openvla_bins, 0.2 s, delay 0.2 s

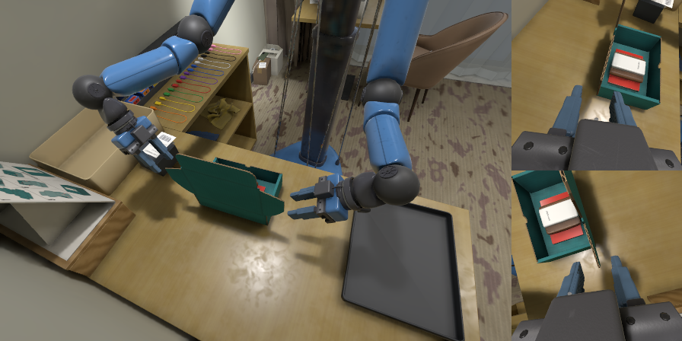R -262 -23 658, 47 69 55, -47 73 -50, 40. L 99 86 582, -73 26 63, 21 -79 57, 40. Base. Camera 1543, -8 -58 -81

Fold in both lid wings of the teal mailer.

136 139 138 127 124 123 84 116 131 140 129 131 133 78 128 128 128
